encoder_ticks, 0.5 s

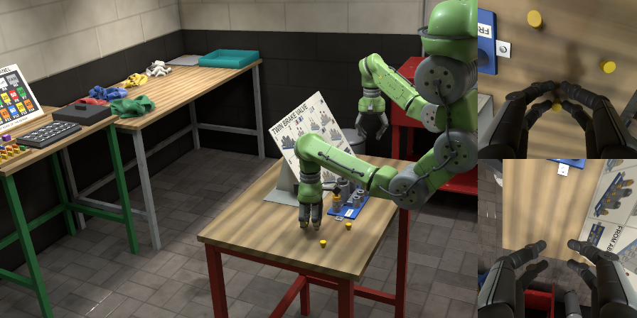R joints 26 -19 63 72 111 158 71, 420 -362 128, 0 0 -100, 97 25 0, 32, tips 18 -24 146, 18 24 146, -18 24 147, -18 -24 146. L joints -9 -16 43 78 131 132 62, 446 139 29, 1 0 -100, -20 98 0, 7, tips 18 12 146, 18 -12 146, -18 -16 148, -18 15 147. Torso joints 805. Base. Camera -116 1402 882, 49 -77 -41, -86 -50 -9
2342,1829,2769,2871,3311,3847,2850,32,18,-24,146,18,24,146,-18,24,147,-18,-24,146,1944,1869,2537,2935,3543,3552,2758,7,18,12,146,18,-12,146,-18,-16,148,-18,15,147,805,0,0,2048

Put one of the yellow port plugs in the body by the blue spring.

2342,1829,2769,2871,3312,3847,2850,32,18,-24,146,18,24,146,-18,24,147,-18,-24,146,1843,1801,2740,2913,3354,3800,2663,8,18,12,146,18,-12,147,-18,-9,146,-18,8,145,805,0,0,2048
